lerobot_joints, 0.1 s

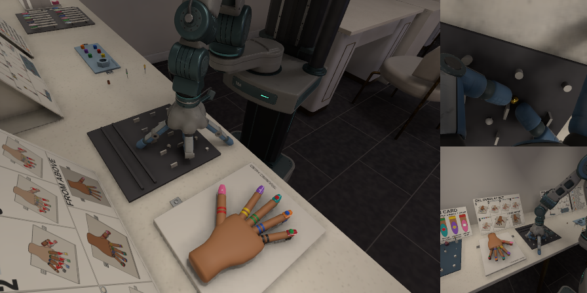R joints 19 -38 18 133 2 28 -29, 493 30 -3, 2 -2 -100, 68 73 0, 13, tips 0 -16 127, 126 0 136, 0 16 127, -126 0 136. Torso joints 540. Base. Camera 860 379 510, -60 -38 -70, -61 79 9
{"j1.pos": 19.3, "j2.pos": -38.3, "j3.pos": 17.9, "j4.pos": 132.9, "j5.pos": 1.8, "j6.pos": 28.4, "j7.pos": -29.0, "grip.pos": 8, "thumb_x.pos": 0.0, "thumb_y.pos": -16.2, "thumb_z.pos": 127.3, "index_x.pos": 125.5, "index_y.pos": 0.0, "index_z.pos": 136.4, "middle_x.pos": 0.0, "middle_y.pos": 16.2, "middle_z.pos": 127.4, "ring_x.pos": -125.8, "ring_y.pos": 0.0, "ring_z.pos": 136.4, "t1.pos": 540.3, "forward.pos": 0.0, "left.pos": 0.0, "turn_left.pos": 0.0}

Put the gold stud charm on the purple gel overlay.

{"j1.pos": 19.3, "j2.pos": -38.2, "j3.pos": 18.7, "j4.pos": 132.8, "j5.pos": 1.8, "j6.pos": 27.9, "j7.pos": -29.0, "grip.pos": 8, "thumb_x.pos": 0.0, "thumb_y.pos": -16.3, "thumb_z.pos": 127.4, "index_x.pos": 123.5, "index_y.pos": 0.0, "index_z.pos": 139.4, "middle_x.pos": 0.0, "middle_y.pos": 16.4, "middle_z.pos": 127.6, "ring_x.pos": -125.9, "ring_y.pos": 0.0, "ring_z.pos": 136.3, "t1.pos": 539.9, "forward.pos": 0.0, "left.pos": 0.0, "turn_left.pos": 0.0}
